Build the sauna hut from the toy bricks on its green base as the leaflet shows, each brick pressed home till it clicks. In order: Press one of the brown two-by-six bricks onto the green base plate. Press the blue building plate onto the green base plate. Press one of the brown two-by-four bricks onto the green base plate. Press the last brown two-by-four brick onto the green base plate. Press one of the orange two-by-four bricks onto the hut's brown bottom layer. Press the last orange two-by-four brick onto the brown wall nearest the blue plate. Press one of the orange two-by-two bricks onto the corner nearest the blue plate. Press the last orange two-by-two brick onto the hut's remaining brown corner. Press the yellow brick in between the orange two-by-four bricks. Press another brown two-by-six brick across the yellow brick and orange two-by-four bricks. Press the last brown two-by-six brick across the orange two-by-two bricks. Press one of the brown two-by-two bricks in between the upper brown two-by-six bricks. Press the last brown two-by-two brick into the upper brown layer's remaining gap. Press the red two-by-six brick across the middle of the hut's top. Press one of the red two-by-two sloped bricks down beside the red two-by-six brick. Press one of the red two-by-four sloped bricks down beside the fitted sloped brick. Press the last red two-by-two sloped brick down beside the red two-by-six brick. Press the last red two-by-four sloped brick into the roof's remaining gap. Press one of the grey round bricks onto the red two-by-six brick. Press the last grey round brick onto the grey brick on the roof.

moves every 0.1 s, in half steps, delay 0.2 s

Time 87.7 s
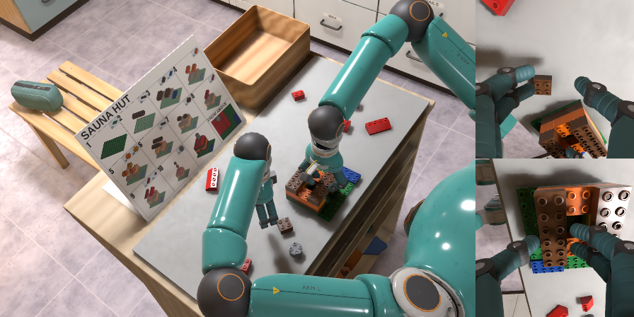C553 R520745418499600504425496567035t500473644i512526647m488526646e572672466 L483746397500600500469500595043t500531645i512471646m488470647e470687323

R540492612494556497500e584500557 L517508500
R541498619496562496500e588504553 L517510500
R541500619496562496500e585512547 L518512498
R541500619497562494500e580516540 L518512498
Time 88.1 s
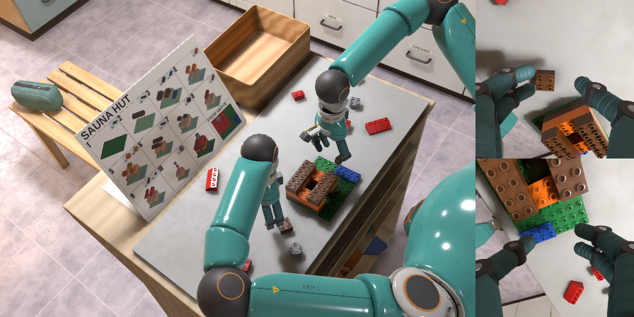C553 R528743441501600500458501591042t500470645i512529647m488529646e590672478 L487748397500600500469500595043t500531645i512471646m488470647e470687324

R542500622497562494500e576514530 L520512499
R542500622498562493500 L520514499
R542498622498560493500 L517512500
R540500621498560493500 L513512498
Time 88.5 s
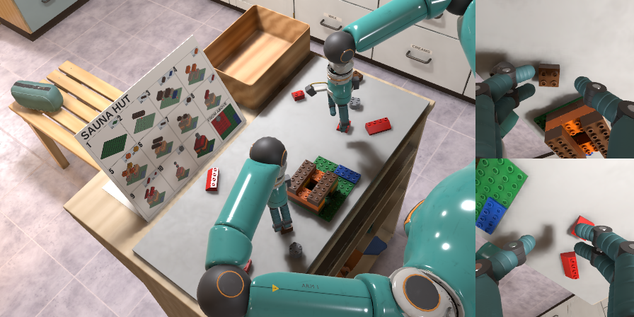C553 R538743468504600495505505600042t500470645i512529647m488529646e607676485 L491751396500600500469500595043t500531645i512471646m488470647e469688325

R540502621500562492500e537514510 L510512498
R540508618501560490500e524510506 L508510500
R539514616503558491500 L508508500
R537536609503554491500 L507506501
